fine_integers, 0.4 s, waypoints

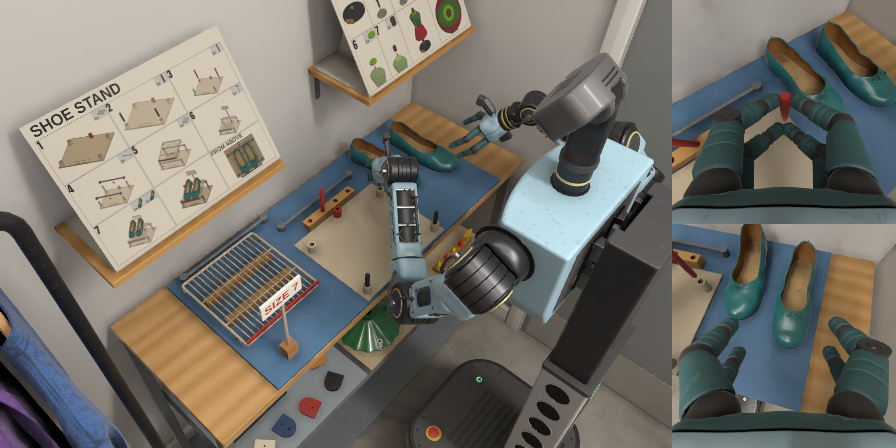R 452 -321 143, 68 18 -71, 26 -97 0, 93, tips 19 -55 131, 19 54 131, -19 54 131, -19 -54 131. L 550 -81 139, 62 -44 -65, -58 -81 0, 7, tips 19 12 130, 19 -11 131, -19 -6 130, -19 5 130. Base. Camera -184 836 1253, 46 -47 -75, -73 -68 -2
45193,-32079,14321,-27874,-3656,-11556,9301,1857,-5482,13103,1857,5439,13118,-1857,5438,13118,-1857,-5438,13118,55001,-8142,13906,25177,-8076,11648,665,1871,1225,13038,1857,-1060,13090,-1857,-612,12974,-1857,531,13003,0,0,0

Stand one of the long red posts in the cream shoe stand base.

45196,-32073,14324,-27875,-3658,-11559,9316,1857,-5515,13152,1857,5479,13110,-1857,5477,13111,-1857,-5477,13110,54773,-8307,13366,25062,-8119,11638,0,1871,923,13037,1857,-358,12889,-1857,-306,12872,-1857,230,12902,1,2,0
